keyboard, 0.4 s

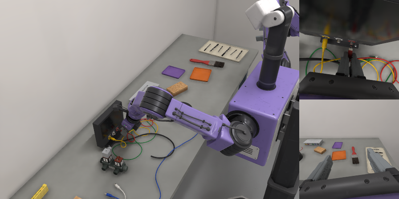R 571 806 1593, -87 28 40, 38 -13 92, 94. L -161 1042 1091, -37 90 22, 51 0 86, 9. Base. Camera 1086, -3 61 79, 100 4 0

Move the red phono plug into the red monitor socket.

L> a7 w5 x9
